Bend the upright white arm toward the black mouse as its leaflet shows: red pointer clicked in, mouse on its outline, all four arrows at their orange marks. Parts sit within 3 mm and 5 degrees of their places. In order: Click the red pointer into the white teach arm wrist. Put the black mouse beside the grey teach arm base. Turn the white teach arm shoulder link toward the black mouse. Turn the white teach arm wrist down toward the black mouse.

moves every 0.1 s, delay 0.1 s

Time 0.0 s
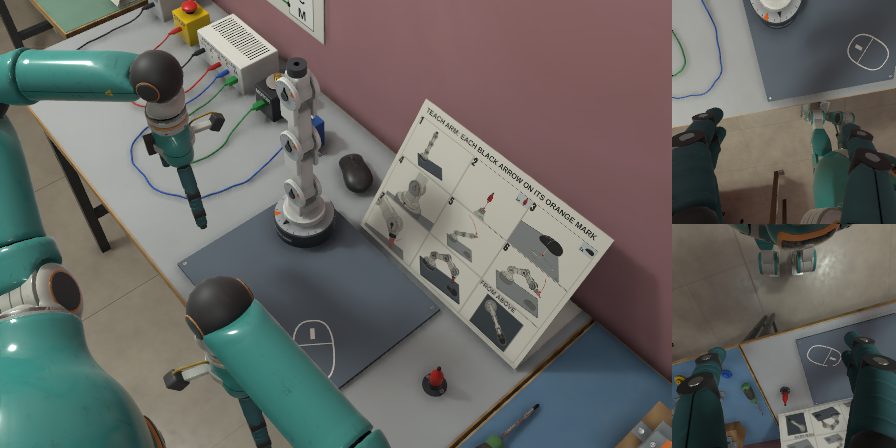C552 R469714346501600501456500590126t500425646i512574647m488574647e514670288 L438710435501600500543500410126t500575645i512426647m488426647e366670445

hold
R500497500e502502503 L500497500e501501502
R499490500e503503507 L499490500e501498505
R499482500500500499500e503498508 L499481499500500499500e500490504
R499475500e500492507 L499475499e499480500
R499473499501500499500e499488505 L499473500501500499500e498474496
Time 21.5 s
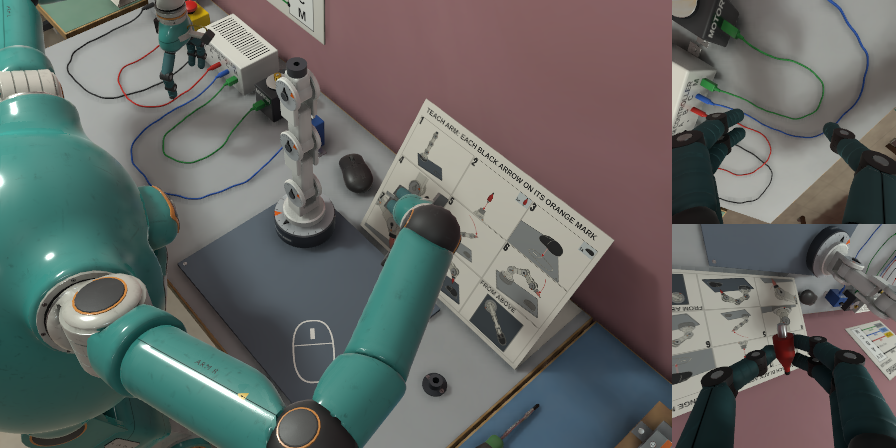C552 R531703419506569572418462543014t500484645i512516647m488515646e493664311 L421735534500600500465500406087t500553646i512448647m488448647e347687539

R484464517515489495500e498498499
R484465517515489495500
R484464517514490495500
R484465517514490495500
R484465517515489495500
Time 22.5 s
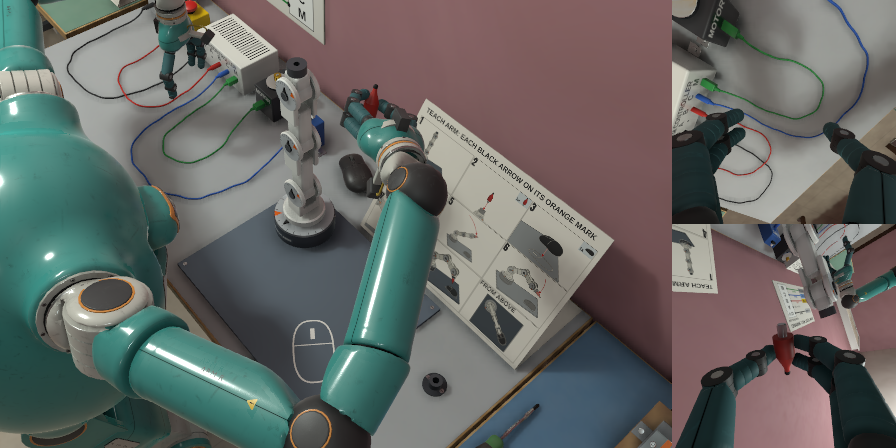C552 R511665438481526595405472488014t500484645i512516647m488515646e497669314 L421735534500600500465500406087t500553646i512448647m488448647e347687539

R474484528515490495500e519533528
R472488529514490495500e518535533
R472492529512491495500e515532535
R473495528511492496500e511524532
R475500526509494497500
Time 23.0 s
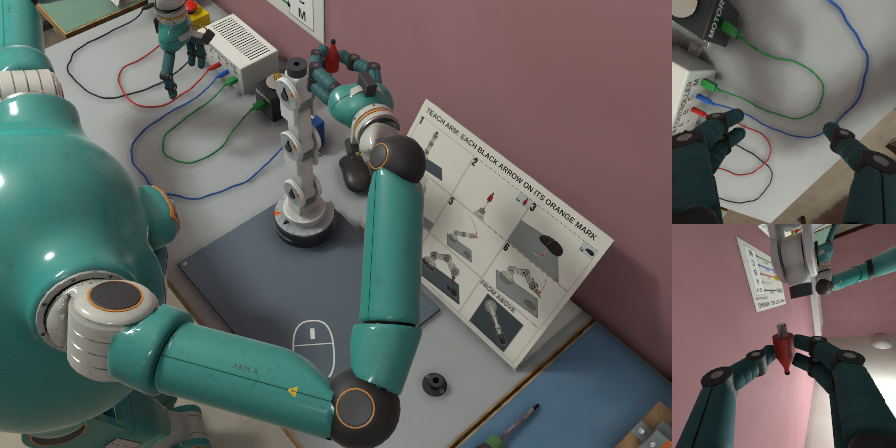C552 R497658454465505594407487466014t500484645i512516647m488515646e506685330 L421735534500600500465500406087t500553646i512448647m488448647e347687539

R476501523506495498500
R480503519504497499500
R486504515502499499500
R491503509t500524488m500480491
R495502505
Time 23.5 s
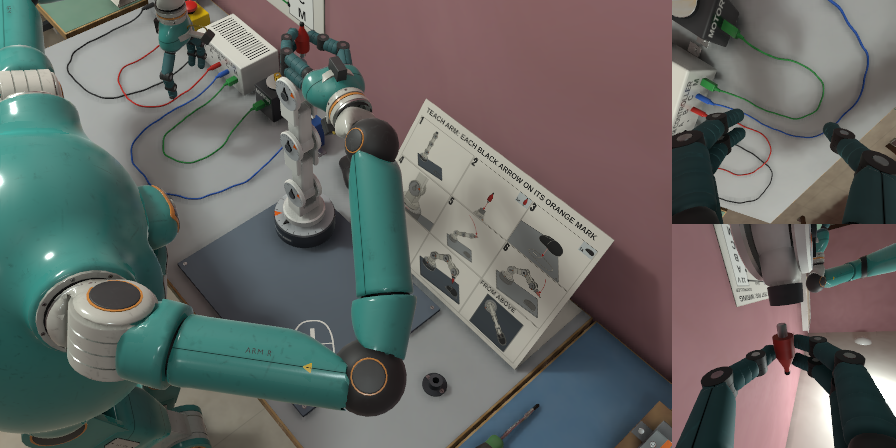C552 R487659464459498591409493459014t500484645i512516647m488515646e509691342 L421735534500600500465500406087t500553646i512448647m488448647e347687539

R498502502500499500500
R499501501
hold
hold
hold
R499502499
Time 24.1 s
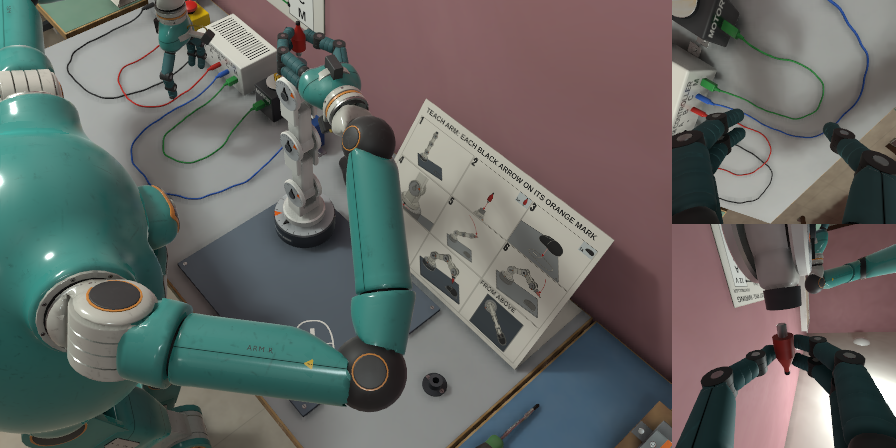C552 R486659465458498591409494458014t500484645i512516647m488515646e510691344 L421735534500600500465500406087t500553646i512448647m488448647e347687539

R498504499501500500500
R497507499
R497508499
R499509499e499502496
R500509499
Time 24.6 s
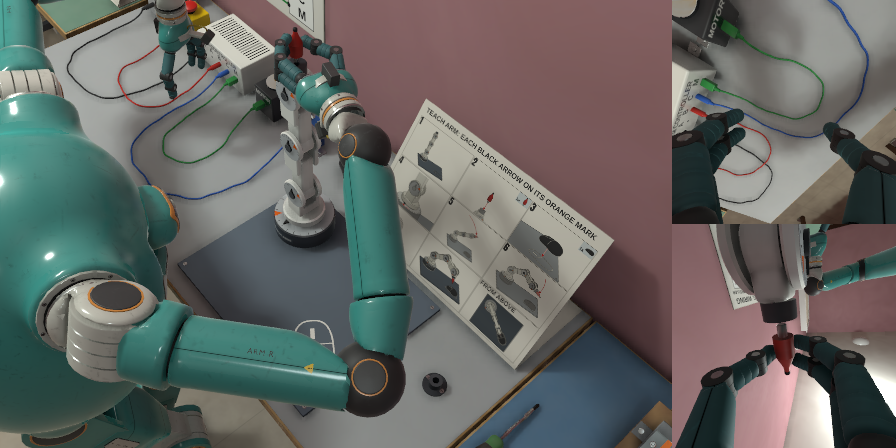C552 R485662464458497591409494458014t500484645i512516647m488515646e509693343 L421735534500600500465500406087t500553646i512448647m488448647e347687539

R500506500
R500504500
hold
hold
hold
R500502500
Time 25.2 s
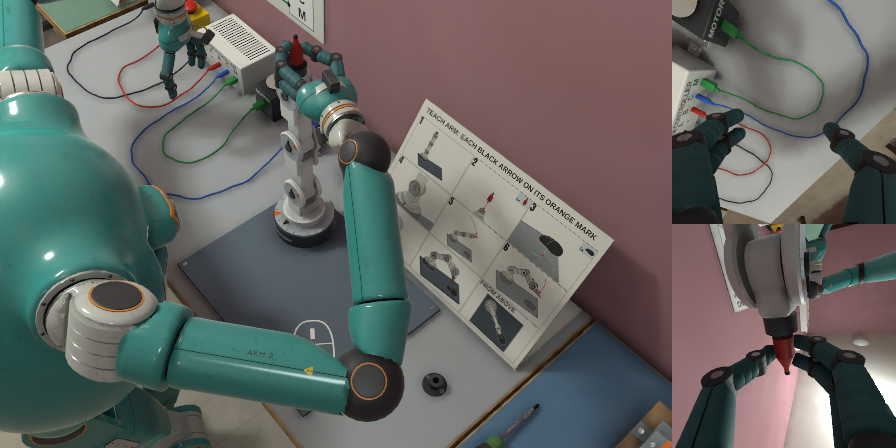C552 R485665464458497591409494458014t500484645i512516647m488515646e509695342 L421735534500600500465500406087t500553646i512448647m488448647e347687539

R500504500
R500506500
R500506500
R500506500
R500507500
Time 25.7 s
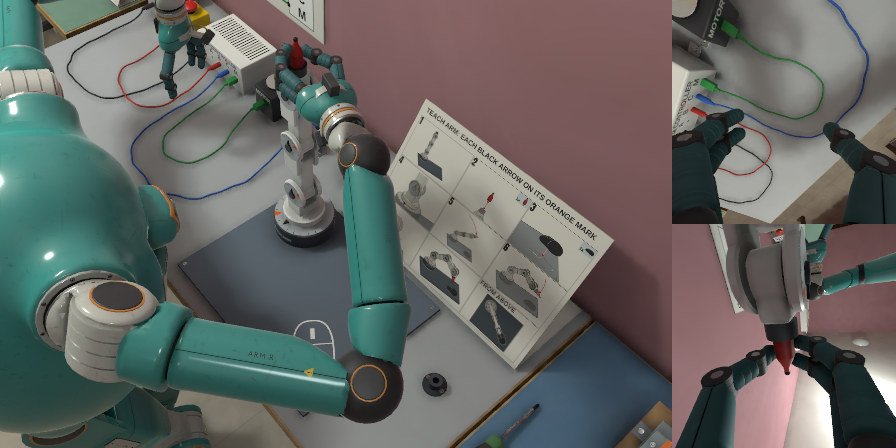C552 R485666464458497591409494458014t500484645i512516647m488515646e509696342 L421735534500600500465500406087t500553646i512448647m488448647e347687539

R500505500
R500502500499500500500
R500500500
R500498500
hold
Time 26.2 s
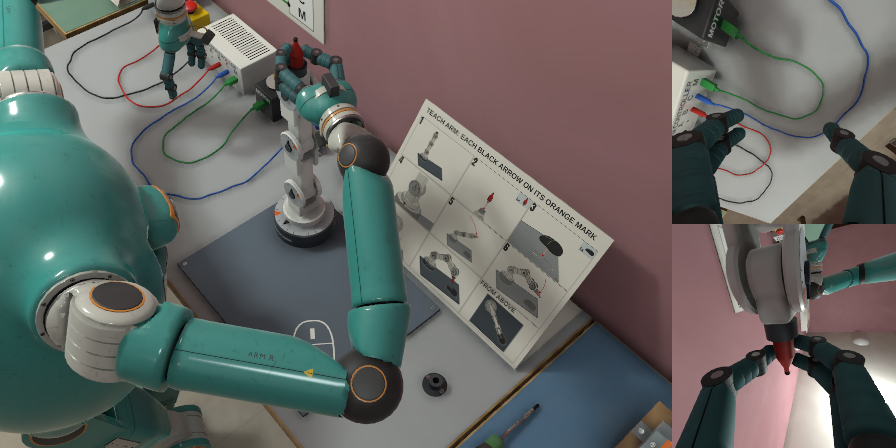C552 R485666464459497591409494459014t500484645i512516647m488515646e509696342 L421735534500600500465500406087t500553646i512448647m488448647e347687539

hold
hold
R500501500
R500503500
R500505500
R500505500
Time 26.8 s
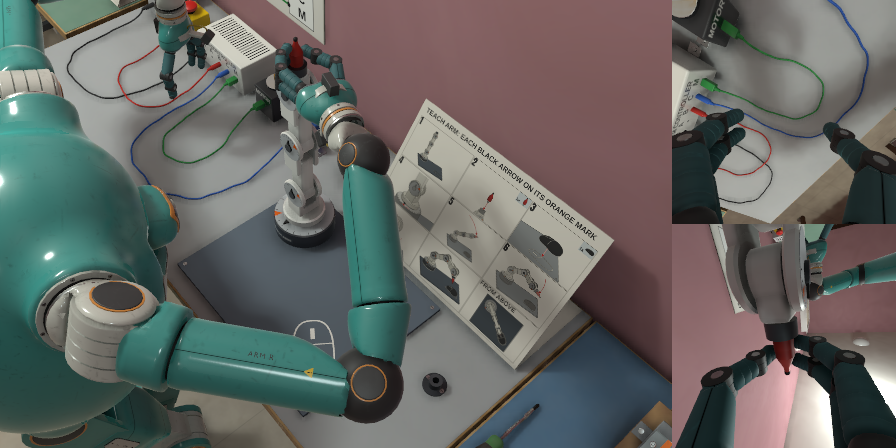C552 R485666464459497591409494459014t500484645i512516647m488515646e509696342 L421735534500600500465500406087t500553646i512448647m488448647e347687539

R500507500
R500508500
hold
hold
R500510500
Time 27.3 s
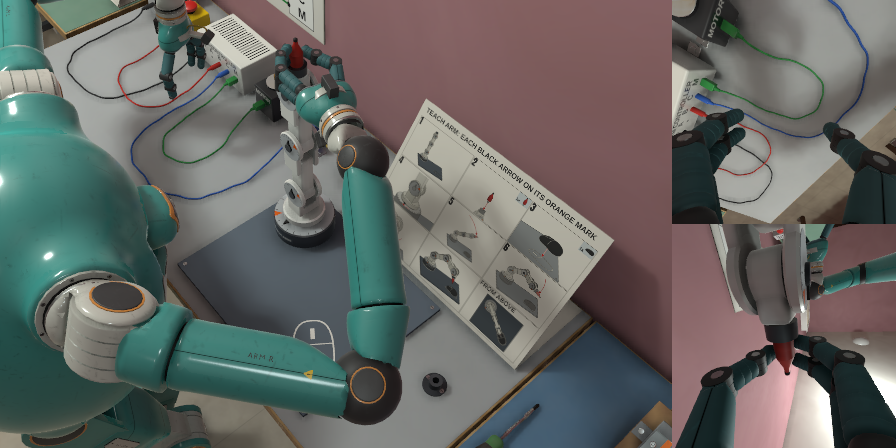C552 R485666464459496591409495459014t500484645i512516647m488515646e509697342 L421735534500600500465500406087t500553646i512448647m488448647e347687539

R500511500
R500512500
hold
hold
R500511500
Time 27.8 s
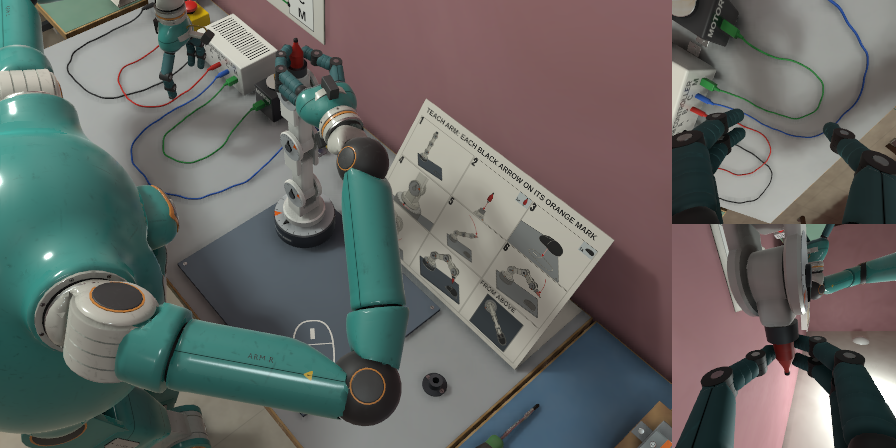C552 R485666464459495591409495459014t500484645i512516647m488515646e509698342 L421735534500600500465500406087t500553646i512448647m488448647e347687539

R500507500
R500503500
R500500500e501492498
R500497500
hold
hold
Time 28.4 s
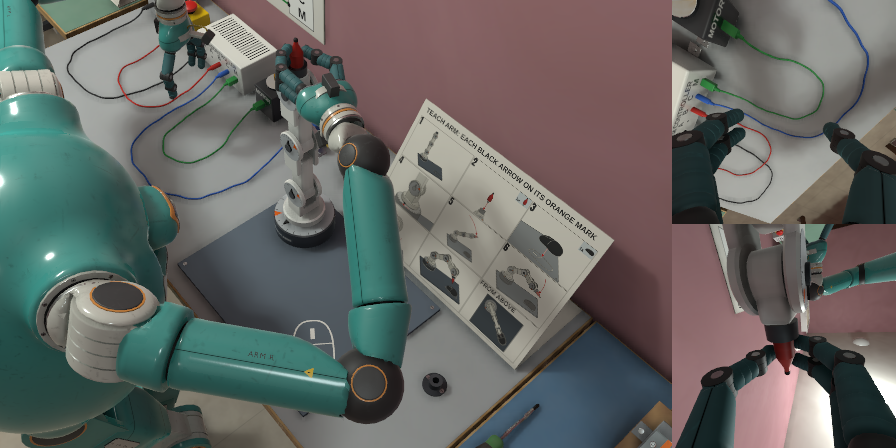C552 R485666464459497591409494459014t500484645i512516647m488515646e509696342 L421735534500600500465500406087t500553646i512448647m488448647e347687539

hold
R500499500t500519491i500484494m500486494
R500500500t500507497i500494498m500495498
Rt500499500i500501500m500501500
Rt500498500i500502500m500502500
R500501499t500497500i500503500m500503500
R501501497t500496500i500504500m500504500
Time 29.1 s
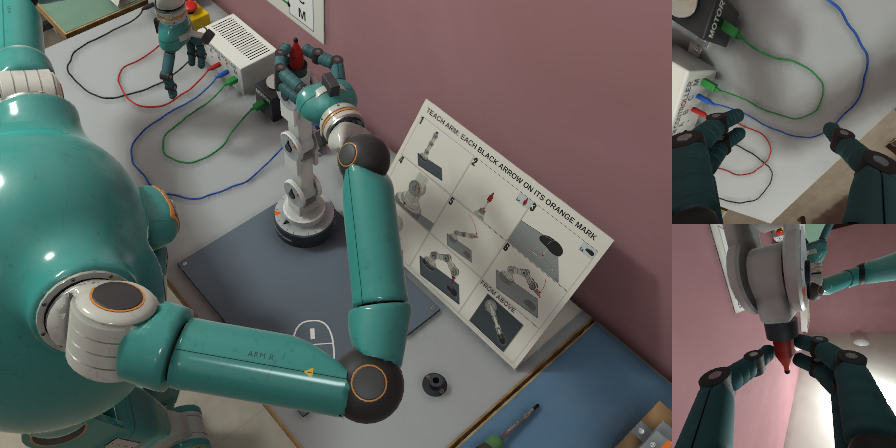C552 R485666464459497591409494459019t500482645i512518647m488517646e509696342 L421735534500600500465500406087t500553646i512448647m488448647e347687539

R503502493t500487500i500511500m500512500
R505502489t500481500i500518500m500519500
R508502482t500478500i500522499m500522500
R510501476m500516500
R510502469e492508473
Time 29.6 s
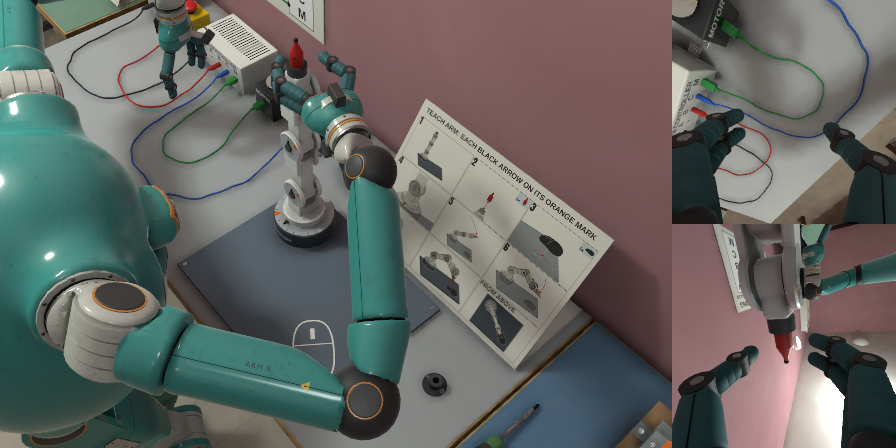C552 R488666458459497591409494459061t500460645i512538647m488538647e508698337 L421735534500600500465500406087t500553646i512448647m488448647e347687539

R510503463i500503500m500504500e489512470
R508503459e485518469
R504503457e483521471
R501505456e481521470
R500506458e480522473
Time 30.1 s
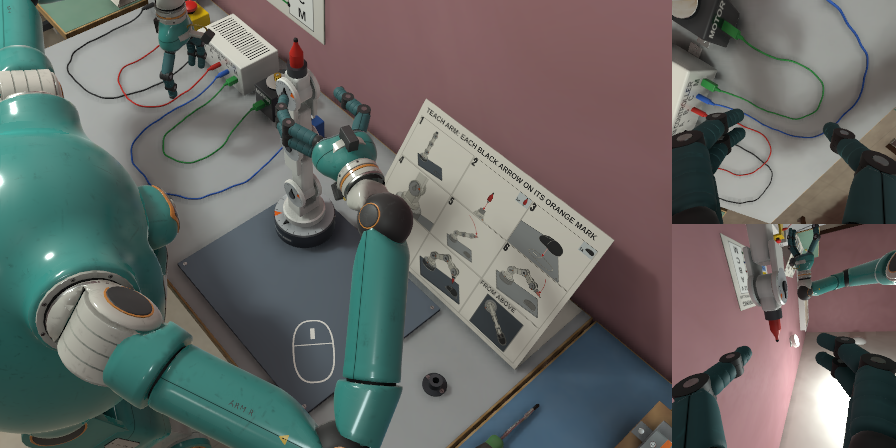C552 R491668437459498591409494459072t500455645i512544646m488544647e501705322 L421735534500600500465500406087t500553646i512448647m488448647e347687539

R499504465e482520480
R499503473
R500503482
R500501489e494509496 L500500500
hold
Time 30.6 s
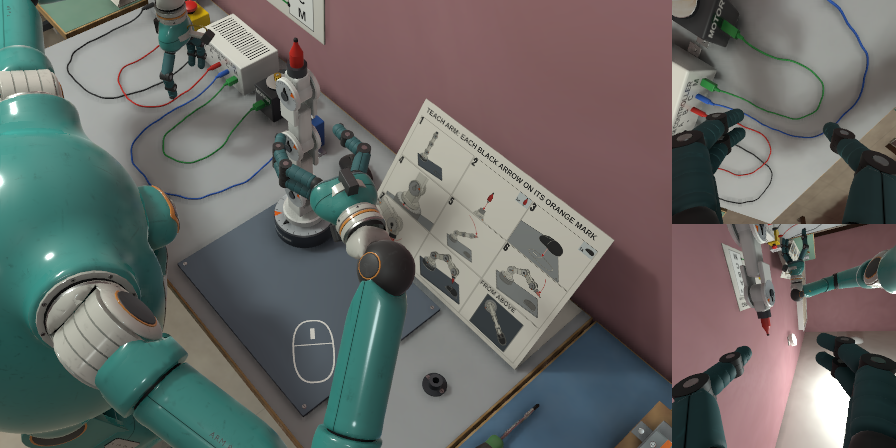C552 R491670422459498591409494459072t500455645i512544646m488544647e492713311 L421735534500600500465500406087t500553646i512448647m488448647e347687539

hold
hold
B498500497
B494502489
R499500499 B487504478
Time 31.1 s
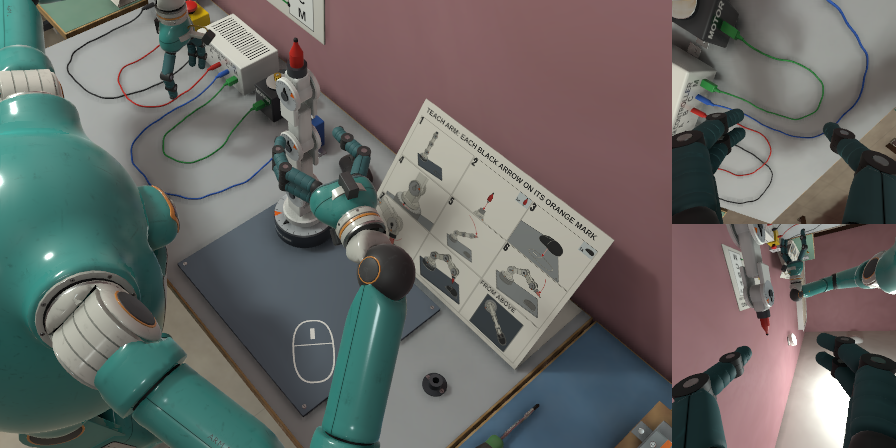C552 R491670420459498591409494459072t500455645i512544646m488544647e491715311 L421735533500600500464500407087t500553646i512448647m488448647e347687539

B480506466
B474509454
B469511445
B465513437
B461515430
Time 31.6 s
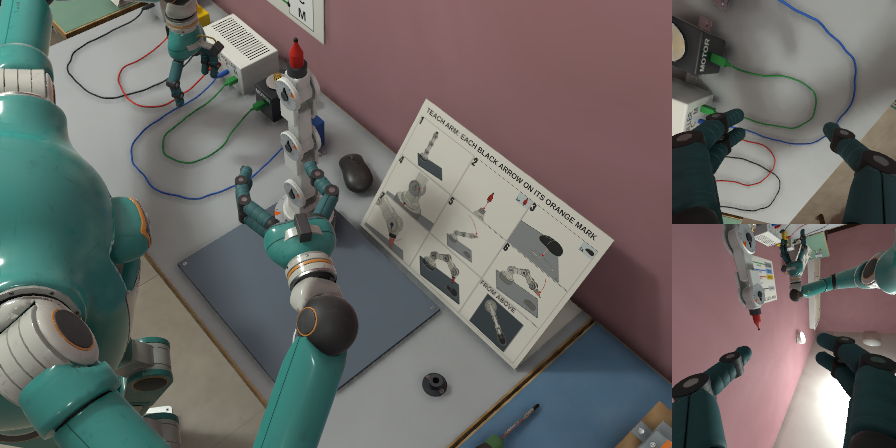C552 R478670403474498597404494474072t500455645i512544646m488544647e466715297 L428735526500600500450500413087t500553646i512448647m488448647e354687543

B459516425
B457516422
B457516422
B457516423
B459516425
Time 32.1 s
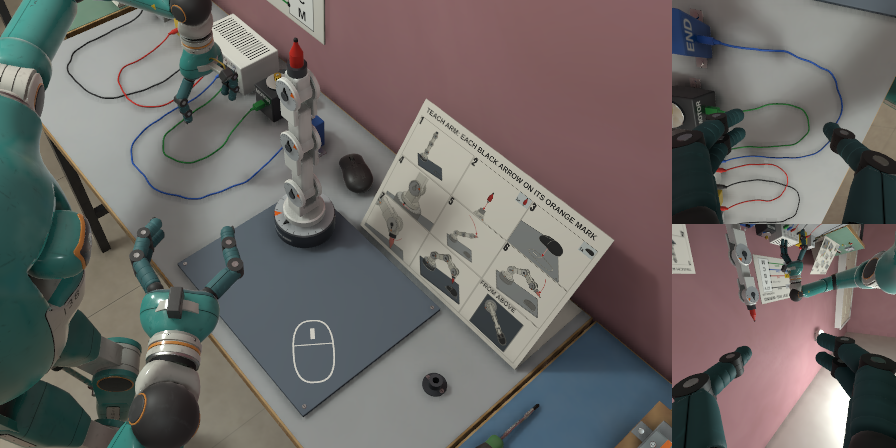C552 R450670378503498600400494502072t500455645i512544646m488544647e409715280 L436735510499600500428500431087t500553646i512448647m488448647e371687547

B461515429
B465513436
B469511444
B474509454
B480507465
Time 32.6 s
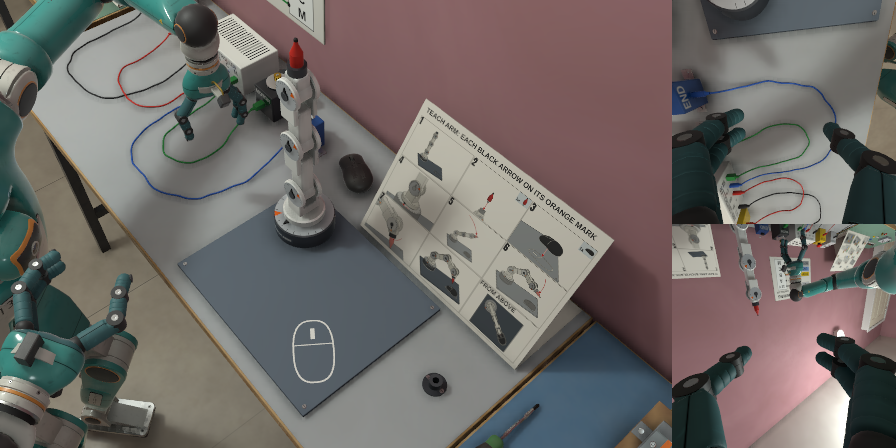C552 R422670365527498596404494526072t500455645i512544646m488544647e356715279 L440735496500600500413500450087t500553646i512448647m488448647e386687547

B487505476
B493502488
hold
hold
hold
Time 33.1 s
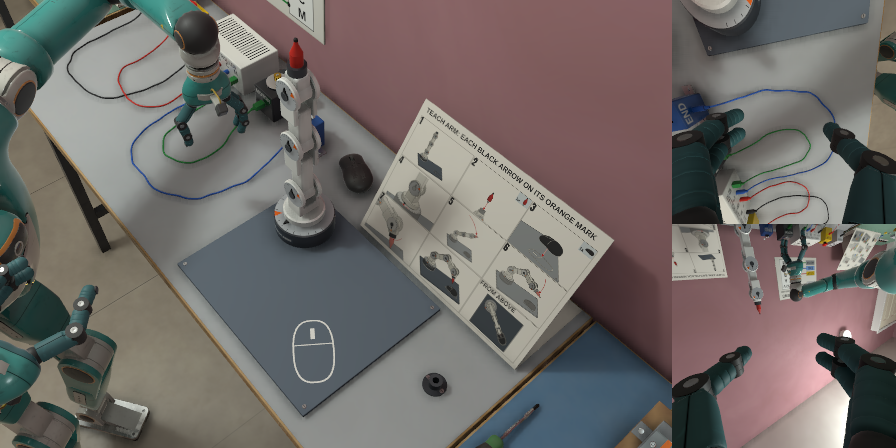C552 R415670362532498595405494532072t500455645i512544646m488544647e340715281 L441735492500600500410500456087t500553646i512448647m488448647e390687547

hold
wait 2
R500500500
hold
hold
L504501502
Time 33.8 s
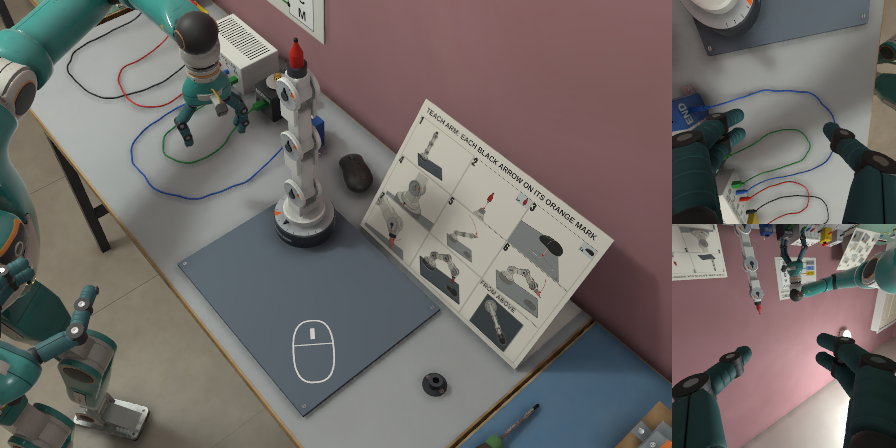C552 R415670362532498595405494532072t500455645i512544646m488544647e340715281 L441735492500600500410500456087t500553646i512448647m488448647e390687547

L510502504500501500500
L518503508
L525505511500502500500
L533507514500503500500
L539507516500503499500
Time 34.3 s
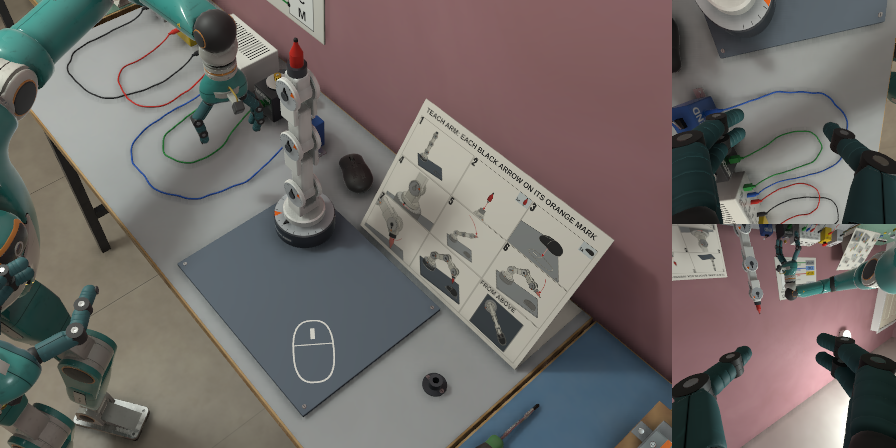C552 R415670362532498595405494532072t500455645i512544646m488544647e340715281 L449737496499600500409499458088t500553646i512448647m488448647e393684545

L542507517500503499500e522508491
Re501501500 L543508515500503499500e525529489
L544510512500503500500
L548508511501503499500
L549511507501503499500
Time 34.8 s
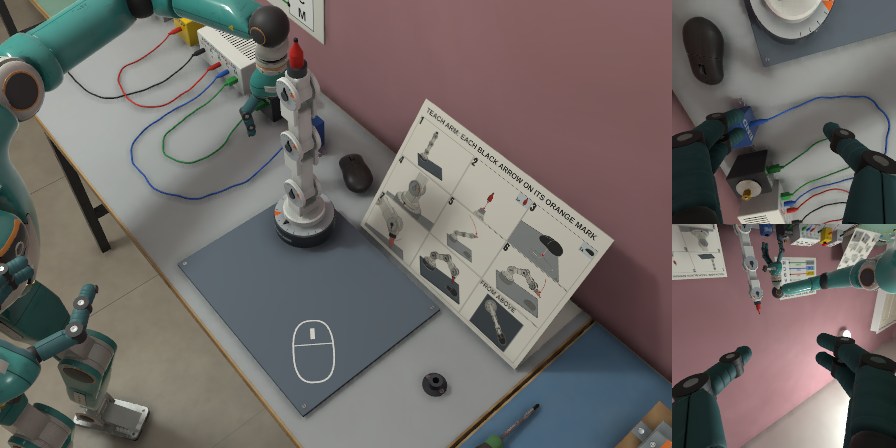C552 R415670363532498595405494532072t500455645i512544646m488544647e340715281 L473741504499600499407499463088t500553646i512448647m488448647e405689539

L551509503501504499500
L551510499501504500500
L550511495501503499500
L545513492501503499500
L539517492501503499500
